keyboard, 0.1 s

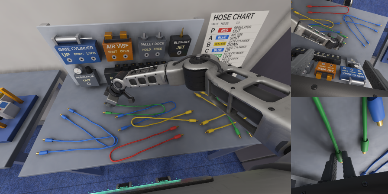R -199 493 344, -50 87 6, -12 0 -99, 13. L -136 9 264, 0 100 0, -99 0 -12, 110. Base. Head -7 52. Camera 513, 0 79 62, 100 0 0

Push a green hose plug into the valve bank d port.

R> d5 r10 w2 e2 x13
